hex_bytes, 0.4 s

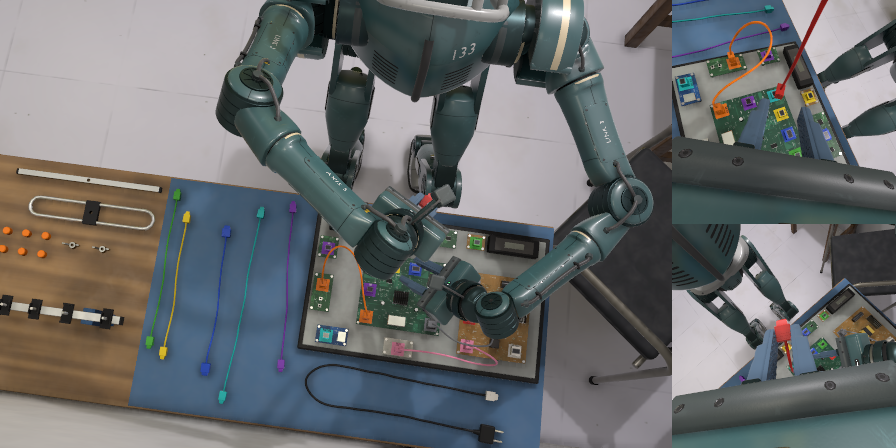R 148 1033 249, 38 79 48, 79 -1 -61, 17. L 156 1255 174, -56 71 44, 62 0 79, 34. Base. Camera 1420, 1 98 21, 100 -1 0

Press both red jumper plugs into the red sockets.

800800800800800800FFF800800800800800800B15800800800
